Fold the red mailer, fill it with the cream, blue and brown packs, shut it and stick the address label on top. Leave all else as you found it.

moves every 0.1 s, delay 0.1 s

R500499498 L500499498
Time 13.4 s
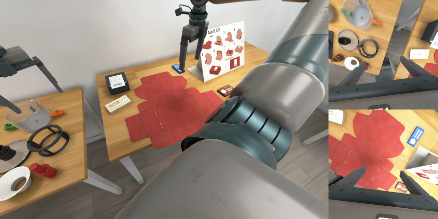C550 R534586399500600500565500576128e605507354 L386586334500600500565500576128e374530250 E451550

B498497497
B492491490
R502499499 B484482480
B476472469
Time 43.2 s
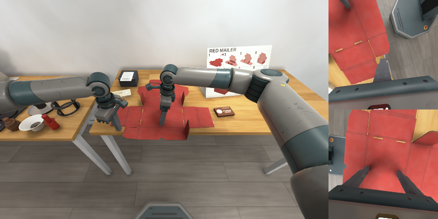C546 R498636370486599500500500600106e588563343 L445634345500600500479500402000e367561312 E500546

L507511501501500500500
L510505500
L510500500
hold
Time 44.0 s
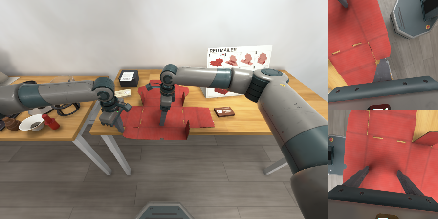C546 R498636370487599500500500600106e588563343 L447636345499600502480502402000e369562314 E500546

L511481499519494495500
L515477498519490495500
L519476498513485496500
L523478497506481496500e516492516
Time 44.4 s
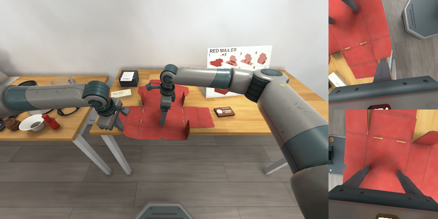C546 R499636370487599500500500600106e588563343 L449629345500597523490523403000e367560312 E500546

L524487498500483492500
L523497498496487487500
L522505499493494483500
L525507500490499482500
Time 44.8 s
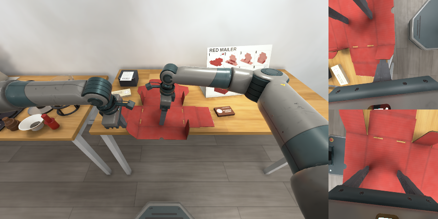C546 R498635370486599500500500600106e587563343 L456625344507597522509521403000e368559314 E500546

L534505501488506484500
L544500501487510488500
L548505500488510492500
L546513500489507495500
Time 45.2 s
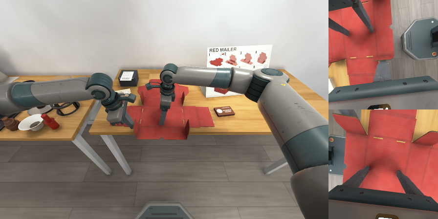C546 R498635370486599500500500600106e588563343 L468626344523597507503506400000e372563317 E500546

L536521499
L526524499
L515519499
L506509500500500499500
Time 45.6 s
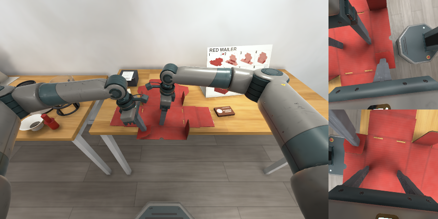C546 R498635369486599500500500600106e588563343 L478633344525597500500500400000e379568322 E500546

L496491500e496492498
L490479498
L488477485503500501500
L490483470507500503500
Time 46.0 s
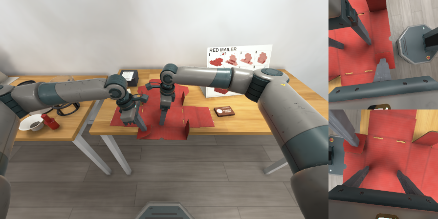C546 R498635369486599500500500600106e587563343 L476629343526597501500501400000e377565321 E500546

L494491458509500505500
L493496456510499505500
L484505467510499505500
L475512482509500505500
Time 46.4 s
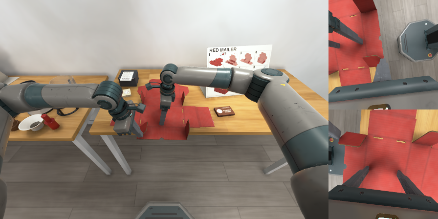C546 R498635370486599500500500600106e587563343 L473627330520597512500512401000e375564320 E500546

L478513493506500503500
hold
hold
L499500500500500501500
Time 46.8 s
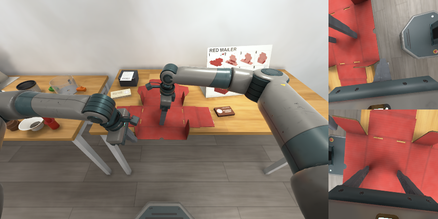C546 R498635370486599500500500600106e588563343 L468630328518597518500518402000e371566316 E500546

hold
hold
hold
R500518498 L501500507
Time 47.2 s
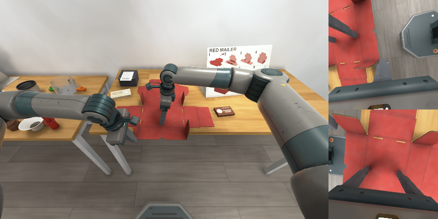C546 R498635370486599500500500600106e588563343 L467630328517597518500518402000e371565316 E500546

R500521498 L501498514
L501488519
L500477520
L501470524
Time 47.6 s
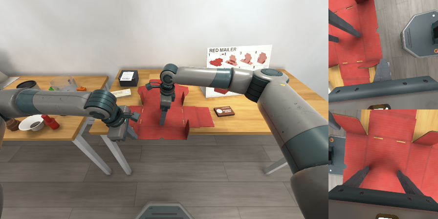C546 R498635370486599500500500600106e587563343 L468627333517597517500517401000e372563317 E500546

L501469530500500500500
L501473537498500500500e503480505
L501478541497500500500e507482507
L501485544496500500500
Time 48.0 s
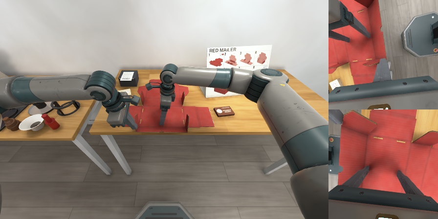C546 R498635370486599500500500600106e587563343 L468618343517597514499515401000e373557319 E500546

L501492544495500500500
L500498544494499500500
L500504541493499500500
L500509535492499500500
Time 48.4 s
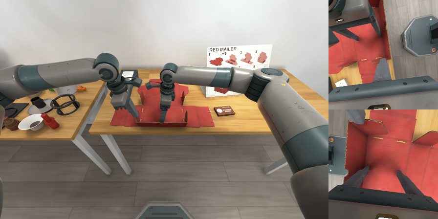C546 R498634370486599500500500600106e587563343 L468616356517598507500507400000e377554322 E500546

L501507530492500500520
L501491527492500500500
L500473529493500500540
L501468539494500500500e525481516
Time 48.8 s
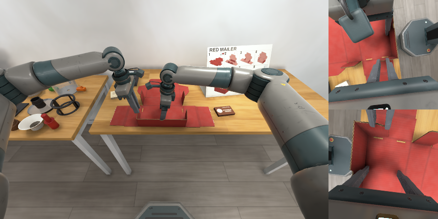C546 R498634370486599500500500600106e587562343 L468614366518598497500497400040e383554326 E500546

L501473551494500500540e533483520
L501486559494500500540e540491523
Re502510498 L501500561494500500540e546498524
L501517554494500501540
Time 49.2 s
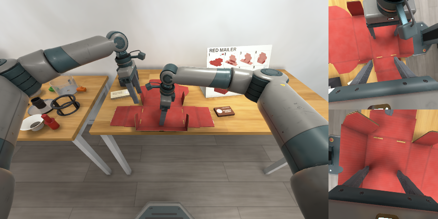C546 R498636370486599500500500600106e587563343 L467609384518598489499489401088e394551333 E500546

L501532544495500501540
L500545529495499501500
L500551515496499500500
L499542501497499500500
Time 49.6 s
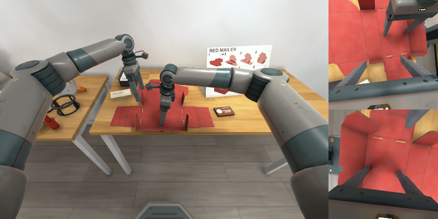C546 R498635370486599500500500600106e587563343 L468620395518597482500482402128e406557338 E500546

L499525491
L499500485
L500482482e486489496
L500472477
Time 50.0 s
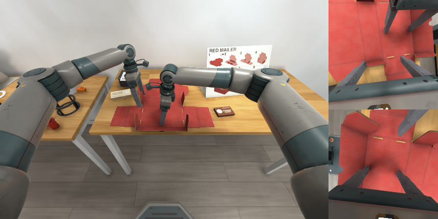C546 R498635369486599500500500600106e587563343 L467624392518597482501482402128e403559337 E500546

L500471470
L499475462
L500480457
L499487457
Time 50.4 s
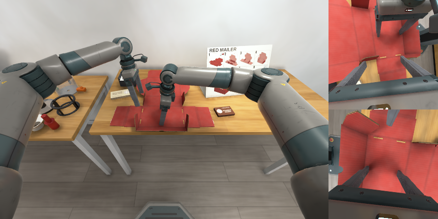C546 R498635370486599500500500600106e587563343 L468614381518597483501482402128e395555334 E500546

L499493458
L499500459e481500490
L500505462
L500505474
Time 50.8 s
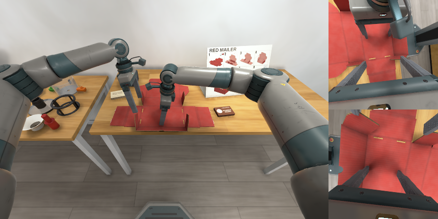C546 R498635370486599500500500600106e587562343 L468613368517597482500482402128e388554330 E500546

hold
L500502495
hold
hold
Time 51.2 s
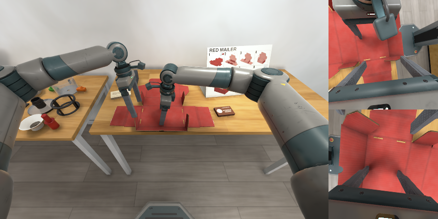C546 R498635370486599500500500600106e587562343 L468614364518597481500481402128e386555329 E500546

hold
L500488516
L500477531
L501475547
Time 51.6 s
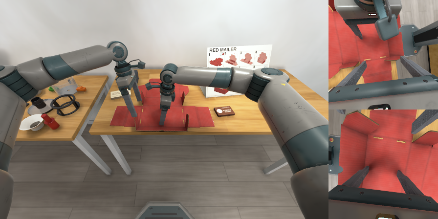C546 R498635370486599500500500600106e587562343 L468611368518597481500481402128e389553330 E500546

L501483554
L501493558e539492519
L501502558e542496519
L501518549e538504517
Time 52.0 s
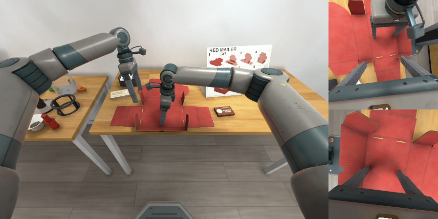C546 R498636370486599500500500600106e587563343 L468607386518596480500480402128e400551336 E500546

L500535537e530513512
L499549523e519524507
L499553511e508526502
L500543497e497524498
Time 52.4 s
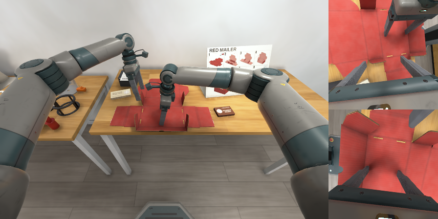C546 R498635370486599500500500600106e587562343 L468620396518596480500480402128e408556339 E500546

L500525488
L499501483
L500482481
L499472476
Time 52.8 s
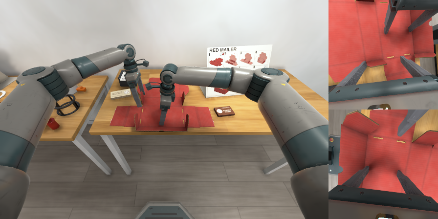C546 R498635370486599500500500600106e587562343 L468623392518597482501482402128e403559337 E500546

L500470470
L499475463
Re502513498 L500481461e480490491
L499487472e485492493
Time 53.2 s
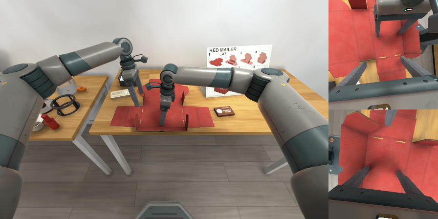C546 R498635370486599500500500600106e587562343 L468615381518597483500482402128e395555334 E500546

L500493485e495495498
hold
hold
hold
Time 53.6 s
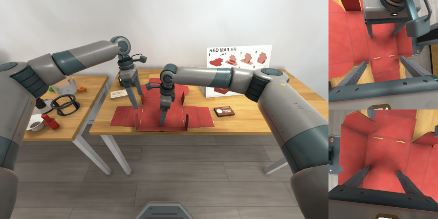C546 R498635370486599500500500600106e587563343 L468613377518597481500481402128e393554333 E500546

hold
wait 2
L499501500
hold
hold
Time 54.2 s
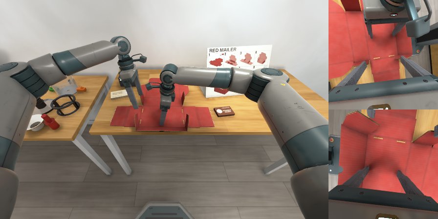C546 R498635370486599500500500600106e587563343 L468613377518597481500481402128e393554333 E500546

hold
L500491515500500501500
L500484530500501502500
L501484544500501503500
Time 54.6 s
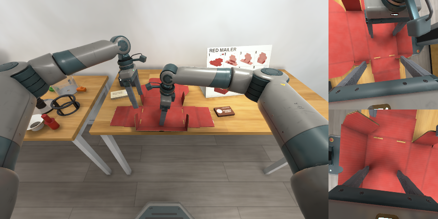C546 R498635370486599500500500600106e588563343 L467611381517597481500481402128e396553334 E500546

L501495548500501503500
L501514540500500503500
L500532529501500504500
L500546516501500504500e519518506
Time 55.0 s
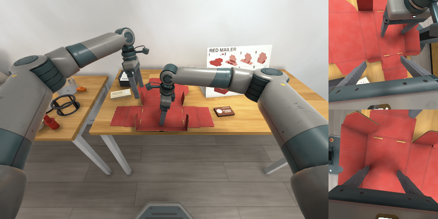C546 R498635370486599500500500600106e587563343 L467613394514597480500480402128e408553339 E500546

L499549507501501503500
L499539496
L499522488
L500499483
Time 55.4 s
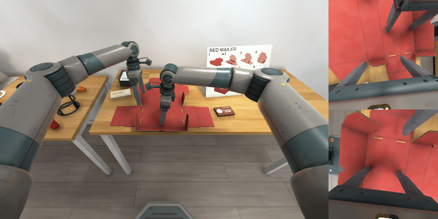C546 R498635370486599500500500600106e587562343 L467626394511597481500480402128e409558339 E500546

L500483482
L500481487
L500489491
hold
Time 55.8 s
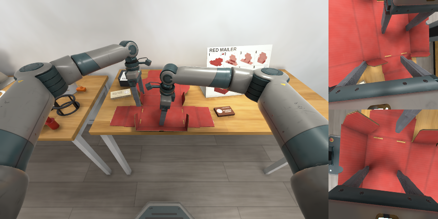C546 R498635370486599500500500600106e587562343 L467621390511598482500482402128e405556338 E500546

hold
hold
L500490488499501504500
L500481477499501508500
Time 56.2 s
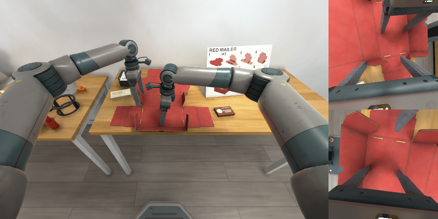C546 R498635369486599500500500600106e587562343 L467620389510598482500482402128e405556337 E500546

L500477466
Re501514498 L500480462e486486494
L499487471
hold
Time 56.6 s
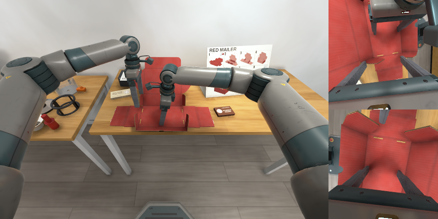C546 R498635370486599500500500600106e587563343 L467613379504598483501483401128e400551336 E500546

L499499493
hold
hold
hold
